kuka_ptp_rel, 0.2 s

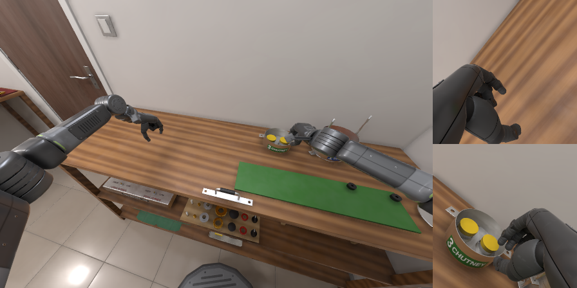R joints 55 72 -57 110 27 -55 65, 559 -400 112, 37 -9 -93, 90 -22 38, 18, tips 15 30 124, 21 63 126, 4 63 125, -12 64 121, -28 66 109. L joints 85 34 -77 55 95 -58 -25, 671 226 97, 0 0 -100, -76 65 0, 35, tips 15 -12 124, 15 -81 125, 6 -43 74, -10 -40 66, -21 -39 60. Torso joints 263. Base. Head -6 39. Camera 110 -10 538, 73 -8 -68, -10 -99 1

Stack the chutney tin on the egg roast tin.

R: PTP_REL {A1 1.01, A2 -7.13, A3 -0.12, A4 -2.77, A5 -3.91, A6 -5.38, A7 1.37}
R: GRIP(18.4)
L: PTP_REL {A1 0.03, A2 0.26, A3 -0.05, A4 0.54, A5 -0.12, A6 0.06, A7 0.32}
